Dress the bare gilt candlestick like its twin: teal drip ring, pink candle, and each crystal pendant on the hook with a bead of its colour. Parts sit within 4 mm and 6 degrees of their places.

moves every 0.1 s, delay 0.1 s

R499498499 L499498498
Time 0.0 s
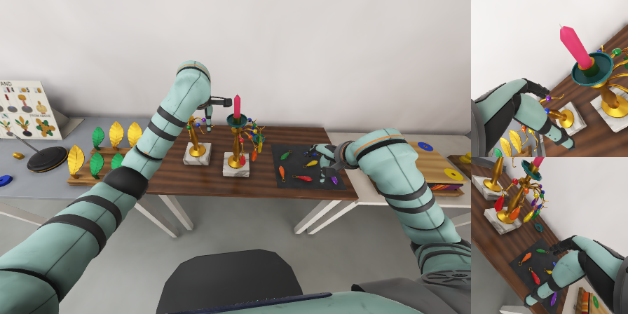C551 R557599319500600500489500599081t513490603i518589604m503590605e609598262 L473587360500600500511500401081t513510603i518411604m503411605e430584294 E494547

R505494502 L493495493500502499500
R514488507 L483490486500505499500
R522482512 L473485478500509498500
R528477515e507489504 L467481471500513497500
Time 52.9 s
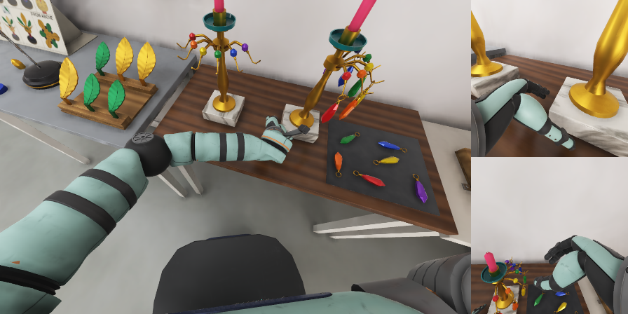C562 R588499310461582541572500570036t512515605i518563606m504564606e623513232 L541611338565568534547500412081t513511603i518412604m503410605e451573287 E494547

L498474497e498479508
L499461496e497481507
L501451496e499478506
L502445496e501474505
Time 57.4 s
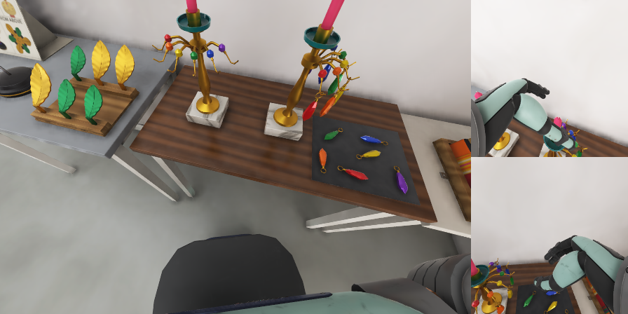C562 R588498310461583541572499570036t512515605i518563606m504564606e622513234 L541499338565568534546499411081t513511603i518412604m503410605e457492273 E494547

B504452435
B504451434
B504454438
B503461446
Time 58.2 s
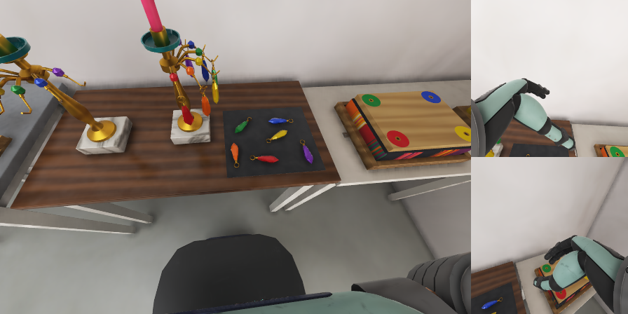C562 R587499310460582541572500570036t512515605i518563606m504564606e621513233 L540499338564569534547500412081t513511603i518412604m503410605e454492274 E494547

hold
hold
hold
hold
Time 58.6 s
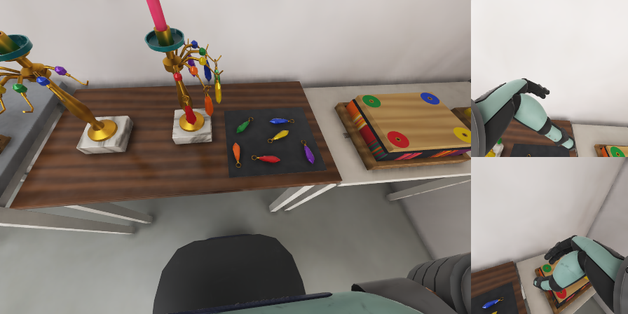C562 R588499310461583540572500570036t512515605i518563606m504564606e624513233 L541499338565568534547500411081t513511603i518412604m503410605e458492274 E494547

hold
hold
hold
L498498498 E508491
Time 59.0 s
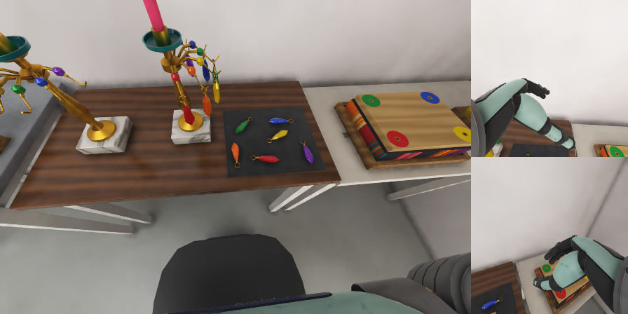C562 R587499310461582541572500570036t512515605i518563606m504564606e623513232 L541499338565568534547500412081t513511603i518412604m503410605e458492274 E494547

E531468
E559440
E576423
E572426
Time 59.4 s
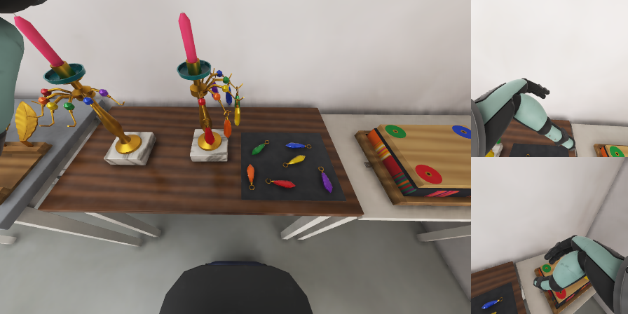C556 R596501298465582545579500562036t512515605i518563606m504564606e623515217 L553501331568568527537500407081t513511603i518412604m503410605e463494276 E501540

R498498499 E548450
L498499499
hold
hold
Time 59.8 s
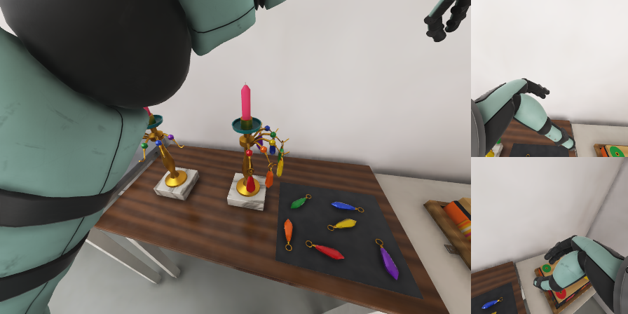C540 R610507269477582552591500541036t512515605i518563606m504564606e617521184 L576507311572568510514500401081t513511603i518412604m503410605e476500279 E515526

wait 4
Lm500506500
Li498499500m500526496
Li496499499m501545479
Lm501543465
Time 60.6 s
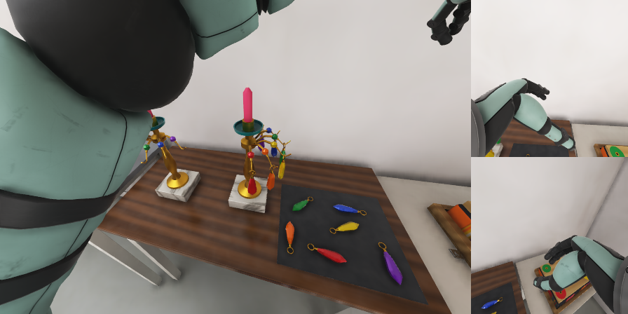C540 R610507268477582552591500541036t512515605i518563606m504564606e617521183 L576507310572568509513500401081t513511603i517411604m503420605e476500280 E515525

Li497500500m501525464
Lm500508481
Lm501502493
Lm500501496
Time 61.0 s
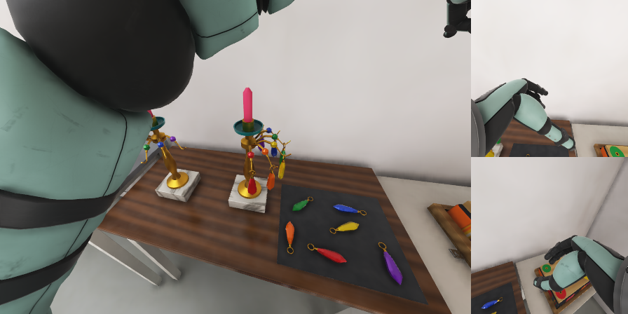C540 R610507268477582552591500541036t512515605i518563606m504564606e617521183 L576507310572568509513500401062t513511603i513411604m505463567e476500280 E515525

L498501499t500497501i500502501
L497513497t500492501i500508501m500500497
L496527496t500489501i500511501
L495539494t500488500i500512500
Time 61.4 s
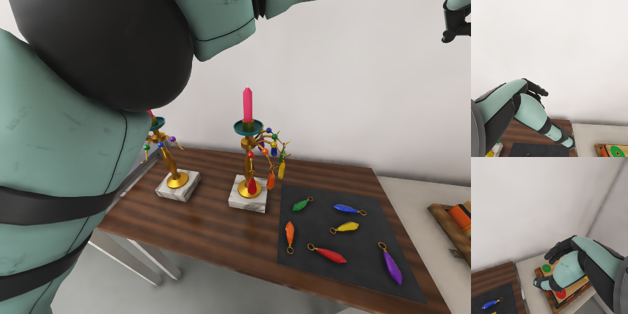C540 R610507268477582552591500541036t512515605i518563606m504564606e617521183 L576508310572568509513500401059t513509604i513413604m505464563e475501281 E515525

L493547493t499489500i500505500
L492550491t499491501i500509501m500500499
L492550491500500502500t500497500i500503500m501500500
L493550491499500503500t500491500i500509500m500500499
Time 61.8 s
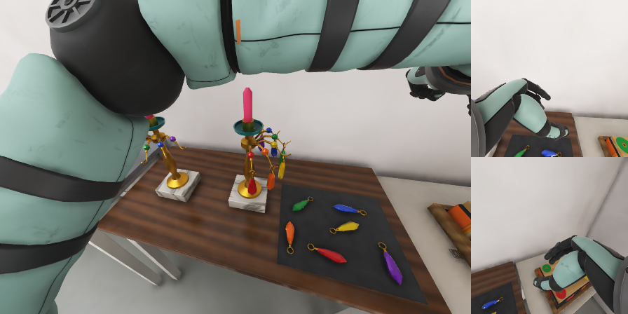C540 R610507268477582552591500541036t512515605i518563606m504564606e617521183 L574527308573568510513500401038t513495605i513425605m505463562e471505287 E515525

L494549492499499503500t501479497i501519498m500500498
L496540492500500503500t500502500i500501500m500500501e509521509
Re500499502 L498530493500500503500t500508500i500493500m500500501e509561526
L496523497499499502500e507579530
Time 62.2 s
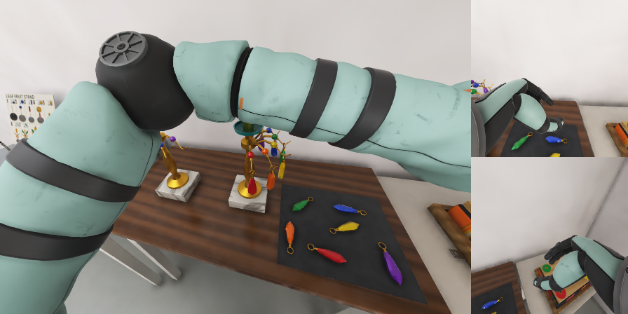C540 R610507268477582552591500541036t512515605i518563606m504564606e617521183 L572552304570571510513500401017t513481604i513440605m505463561e472512292 E515525

L495523501499499501500e507567517
L496532498500499502500t500501500e507560507
L496544495500499503500e507561501
L497550495500499504500e505555497
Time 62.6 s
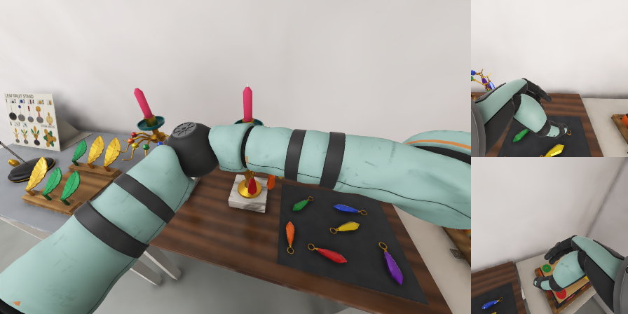C540 R610507268477583552591500541036t512515605i518563606m504564606e616521182 L571565303567574509515499401033t513492605i513430605m505463562e476542300 E515525

L498552497500499505500
L499552500499499506500
L501551503499499507500
L503550506499498508500
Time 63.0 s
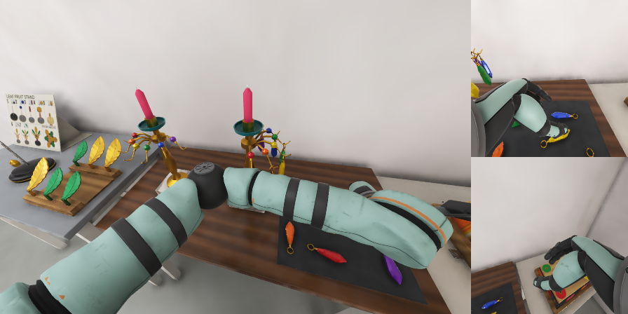C540 R610507268477582552591500541036t512515605i518563606m504564606e616521183 L570589302561579510516500401033t513492605i513430605m505463562e477562299 E515525

L506548508498498509500e513515487
L507541510498499509500e514510487
L507531510499499506500e513508488
L504517506500499503500
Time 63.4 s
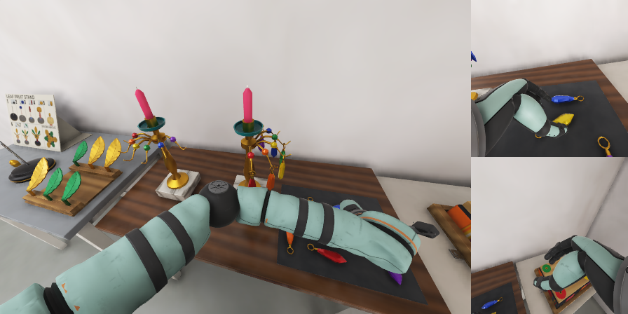C540 R610507268477582552591500541036t512515605i518563606m504564606e616521183 L573611306550586509518500402033t513492605i513430605m505463562e482569293 E515525

L500504502
hold
hold
hold
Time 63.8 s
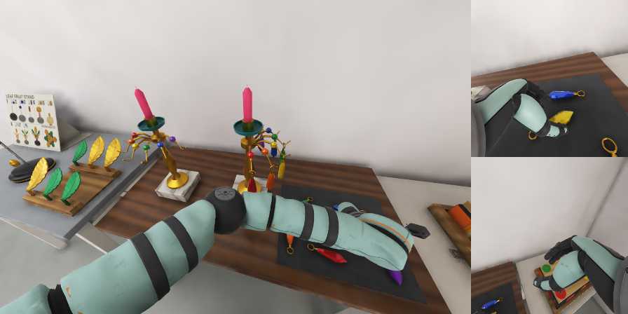C540 R610507268477582552591500541036t512515605i518563606m504564606e616521183 L574616308547588509519500402033t513492605i513430605m505463562e484570291 E515525

hold
L500498500
hold
hold
L500504500t500499500i500502500
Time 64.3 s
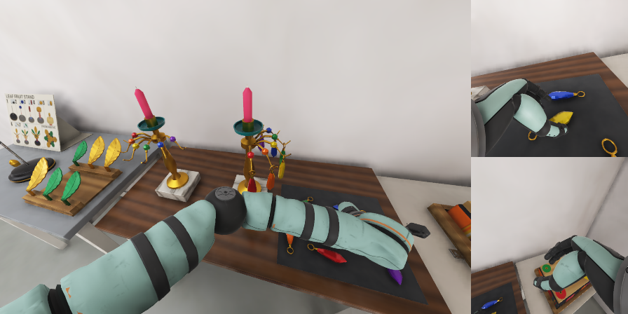C540 R610507268477582552591500541036t512515605i518563606m504564606e616521183 L574616308547588509519500402033t513492605i513430605m505463562e484570291 E515525

L501510500500499500500t500495500i500505500e505500496
L500511499e505497496
L500510499t500496500i500505500e504499497
L499510500t500496500i500505500e503502497
